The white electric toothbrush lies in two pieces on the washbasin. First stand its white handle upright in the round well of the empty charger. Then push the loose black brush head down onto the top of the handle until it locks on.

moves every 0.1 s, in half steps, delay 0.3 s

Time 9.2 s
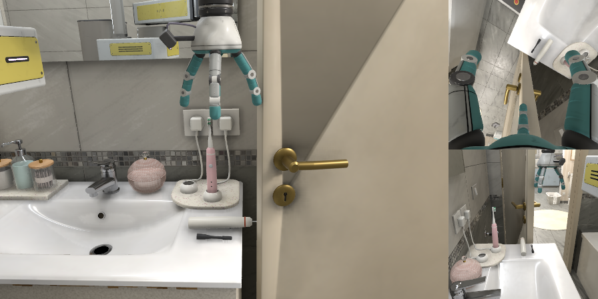C517 R497526405500600500505500600142t500418647i571541647m429541647e476464392

hold
R493500511500498498500t500504500i497498500m503498500
R485500528502496496500t500507500i494497500m506497500
R485500552507494491500t500510500i491495500m509495500
R494498573512494485500t500510500i491495500m509495500
R509496586514496482500t500509500i491495500m509495500
R521494586515502486500t500507500i491495500m509495500
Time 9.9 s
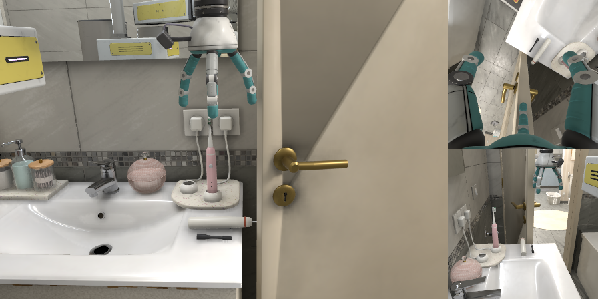C517 R495526411503600502503498600133t500425647i565538647m435538647e473464396

R534498575506504497500t500505500i491495500m509495500
R541504560493506513500t500505500i491495500m509495500
R537506544486506520500t500506500i491494500m509494500
R527504529486504518500t500507500i491494500m509494500
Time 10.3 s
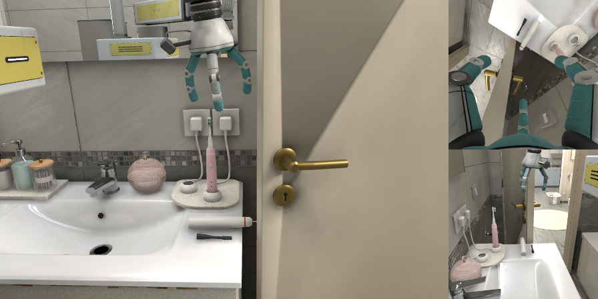C517 R499525428512599509502490600110t500435647i554531647m446531647e473464407

R511500513491500511500t500508500i491494500m509494500
R502500504t500508500i490495500m510495500
R500500500t500508500i490495500m510495500
Rt500508500i496498500m504498500
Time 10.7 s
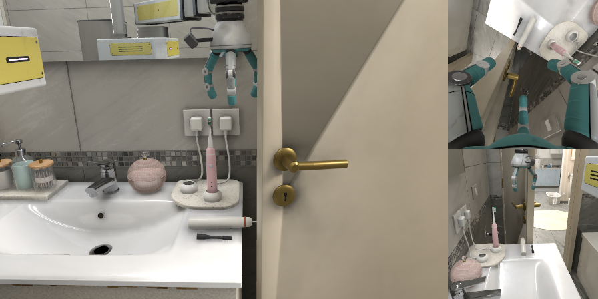C517 R504526435500600500505500600089t500443647i544525647m456525647e486464419

Rt500508500i496497500m504497500
Rt500509500
Rt500501499i496498499m504498499
Rt500507498i489494497m511494497
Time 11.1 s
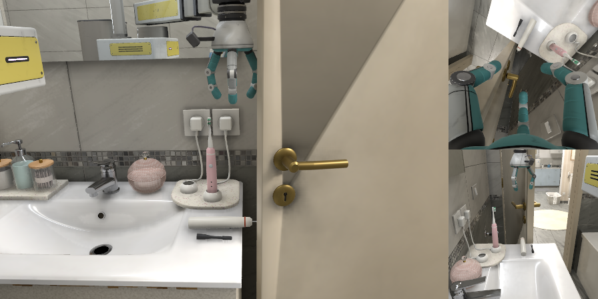C517 R504526435500600500505500600071t500453647i536521647m464521647e486464419

Rt500501500i499500500m501500500
R500502500
R500510500t500502501i505503501m495503501e500510500
R500520500e500520500
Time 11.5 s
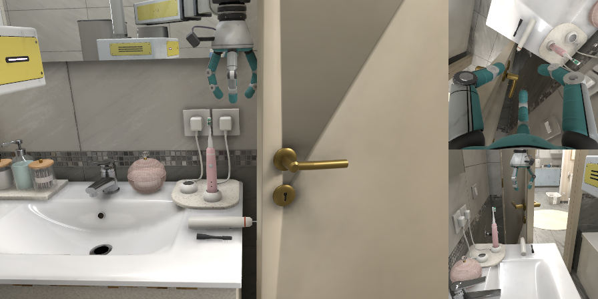C517 R504526435500600500505500600055t500459646i529517645m471517645e486464419

R500530500e500530500
R500538500e500538500
R500546500e500542500
R500552500e500544500
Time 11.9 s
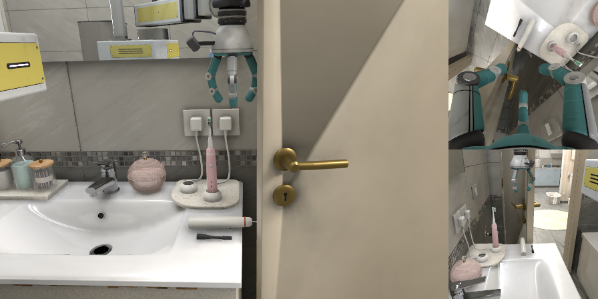C517 R504529435500600500505500600061t500461647i534519647m466519647e486468419

R500560500e500546500
R500556498e500544500
R500558498e500544500
R500560500e500544500
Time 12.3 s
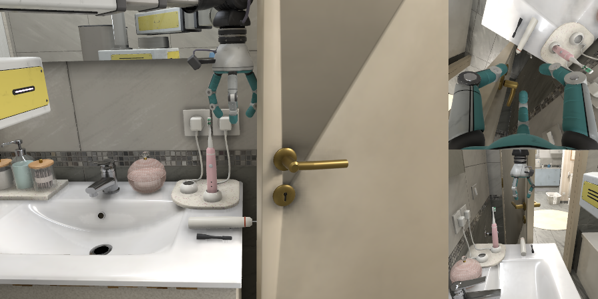C517 R504539435500600500505500600062t500461647i534520647m466520647e486478419

R500558500e500544502
R500558500e500544500
R500558500e500544500
R500558500e500544500
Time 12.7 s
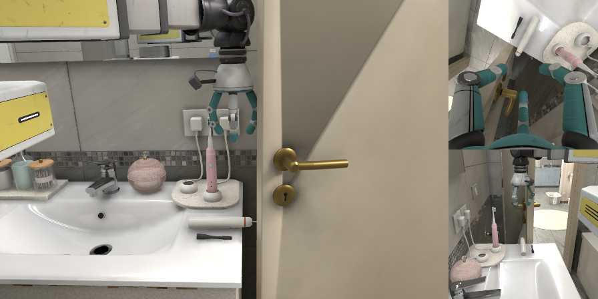C517 R504549435500600500505500600062t500461647i534520647m466520647e486488419

R500558500e500544500
R500558500e500544500
R500558500e500544500
R500556500e500544500
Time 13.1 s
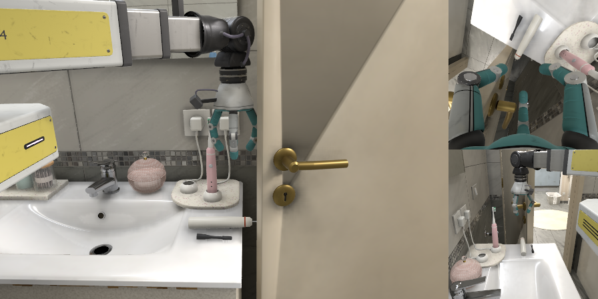C517 R504559435500600500505500600062t500461647i534520647m466520647e486498419

R500558500e500544500
R500556500e500544500
R500556500e500544500
R500558500e500544500
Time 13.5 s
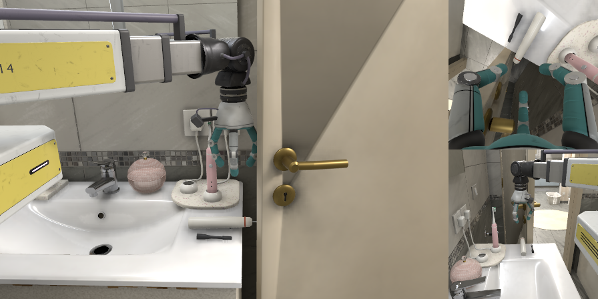C517 R504569435500600500505500600062t500461647i534520647m466520647e486508419

R500556500e500544500
R500558500e500544500
R500558498e500544500
R500556498e500544500
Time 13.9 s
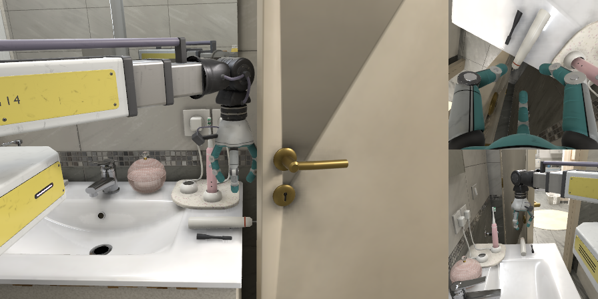C517 R504579435500600500505500600062t500461647i534520647m466520647e486518419

R500548500e500544500
R500538500e500538502
R500524500e500524502
hold
